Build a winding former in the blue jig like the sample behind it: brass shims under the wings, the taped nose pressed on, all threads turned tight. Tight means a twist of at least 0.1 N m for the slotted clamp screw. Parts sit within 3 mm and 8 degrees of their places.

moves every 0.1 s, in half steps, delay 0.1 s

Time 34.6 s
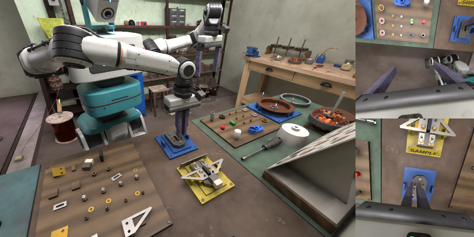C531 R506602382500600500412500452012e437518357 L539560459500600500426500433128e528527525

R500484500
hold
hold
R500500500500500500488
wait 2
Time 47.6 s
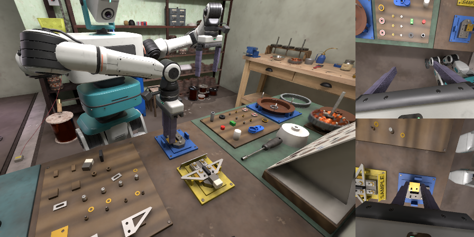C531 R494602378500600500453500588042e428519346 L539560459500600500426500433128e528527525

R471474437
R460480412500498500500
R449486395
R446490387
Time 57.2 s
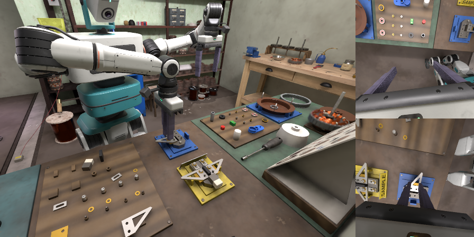C531 R493599377500600500448500586025e426518345 L539560459500600500426500433128e528527525

R446488433500474500500
R438494424500474500500
R437500420500474502500e425498459
R437506420500472502500
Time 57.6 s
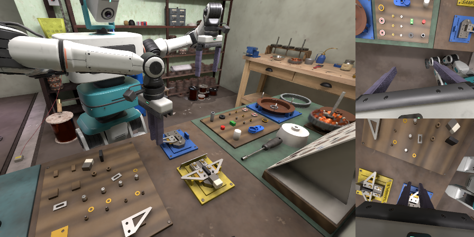C531 R482596363501600500433500574025e412517335 L539560459500600500426500433128e528527525

R444512431500472502500
R453520444498474502500
R469524461498478500500
R484524480500484500500
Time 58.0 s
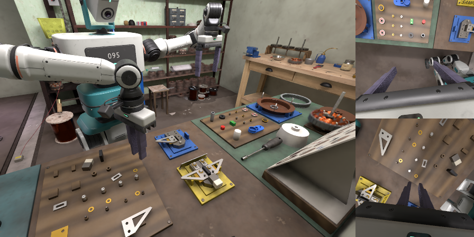C531 R469599348500600500419500559025e398519328 L539560459500600500426500433128e528527525

R493520493500490502500
R498512498
R502506500
R502502500
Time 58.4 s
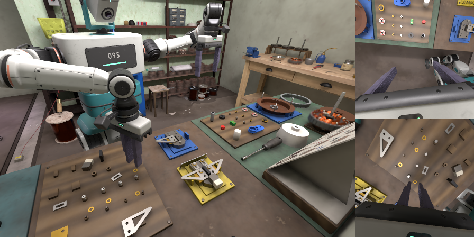C531 R467603345500600500414500552025e395521327 L539560459500600500426500433128e528527525

hold
hold
hold
R498510500
R496522500
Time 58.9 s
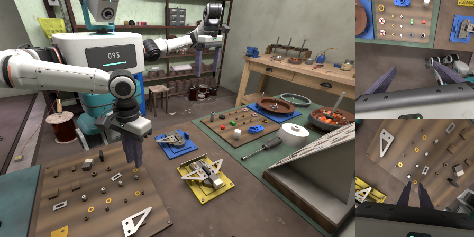C531 R467603345500600500414500552025e396521327 L539560459500600500426500433128e528527525

R496534500
R498538500
R500530500
R500518500
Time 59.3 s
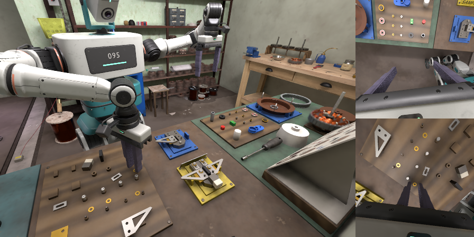C531 R466610345500600500414500552025e396524327 L539560459500600500426500433128e528527525

R500508500
hold
hold
R500500500500500500495
hold
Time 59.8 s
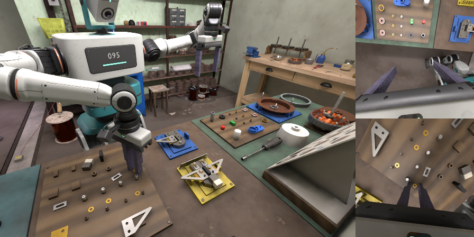C531 R467612345500600500415500552025e396526326 L539560459500600500426500433128e528527525

hold
R500500500500500500495
hold
R500500500500500500495
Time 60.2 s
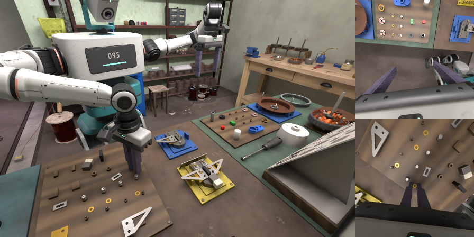C531 R467612345500600500414500552015e396526326 L539560459500600500426500433128e528527525

hold
R500500500500500500496
R500500500500500500505
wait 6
R500492500
R500480500
R500462500
R502452502500498500500e494474503
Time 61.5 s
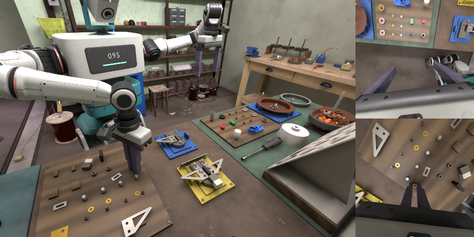C531 R466610345500600500415500552014e396525326 L539560459500600500426500433128e528527525

R509450511500490500500e501472506
R518454522500480500500e519474512
R538462546500470500500
R554472567500464500500
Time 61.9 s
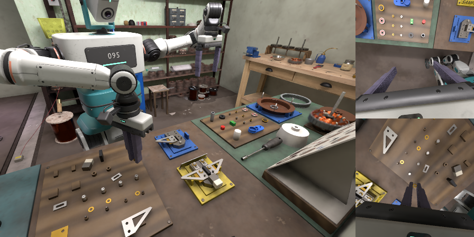C531 R469600347500600500411500545014e397519328 L539560459500600500426500433128e528527525

R565484580500460500500
R569494586500460500500
R570502589500460500500
R569508584500460500500
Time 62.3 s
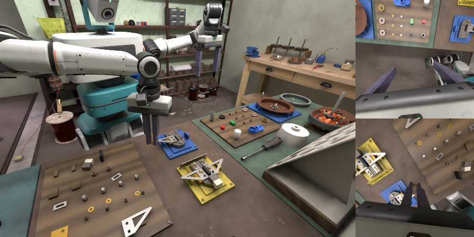C531 R482595364500600500402500517014e413518335 L539560459500600500426500433128e529527525

R560514572500460498500
R547520556500460498500
R529522535502468498500
R515524517502478498500
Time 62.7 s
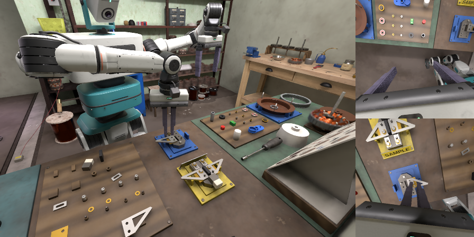C531 R495598380499600499401499487014e429522346 L539560459500600500426500433128e529527525

R505522507500488498500
R502518502
R500514500
hold
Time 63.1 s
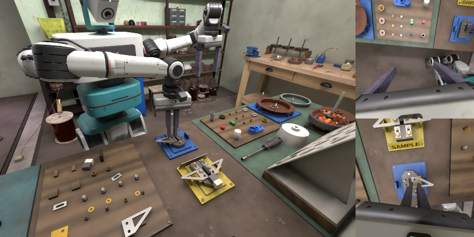C531 R497603382500600500403500476014e431525347 L539560459500600500426500433128e528527525

R498504500
hold
hold
hold
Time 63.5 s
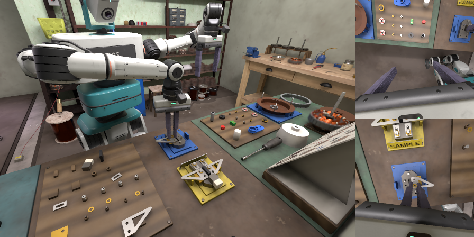C531 R497604382500600500403500476014e431525347 L539560459500600500426500433128e528527525

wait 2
R500502500
R500504500
R498504500
R500504500
R500502500
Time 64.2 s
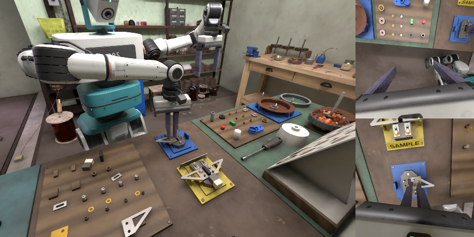C531 R497605382500600500403500476014e431526347 L539560459500600500426500433128e528527525

hold
hold
hold
R500500500500502500510
R500500500500502500506e500492502
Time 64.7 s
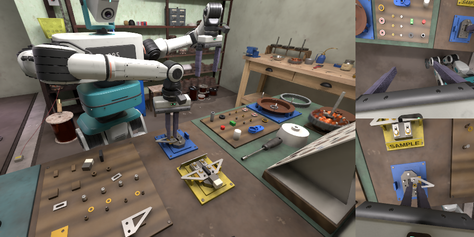C531 R497605382500600500403500476014e431526347 L539560459500600500426500433128e528527525

R500500500500500500500
hold
hold
hold
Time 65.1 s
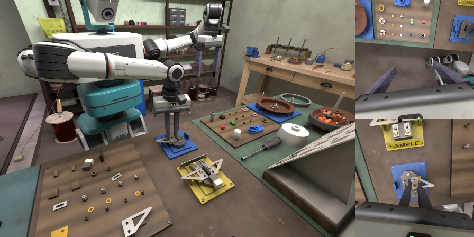C531 R497605382500600500403500477020e431525347 L539560459500600500426500433128e528527525

R500498500
R500494500
R500488500
R500482500
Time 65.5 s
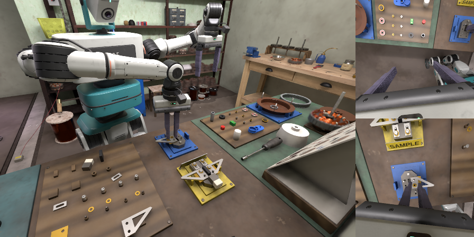C531 R497604382500600500403500477020e431525347 L539560459500600500426500433128e528527525

R497476494
R489470483
R477470462
R464474435
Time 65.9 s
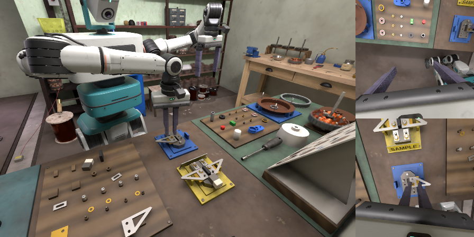C531 R495598380500600500403500476020e429522346 L539560459500600500426500433128e528527525

R450484413
R441490398
R436498390
R434504388
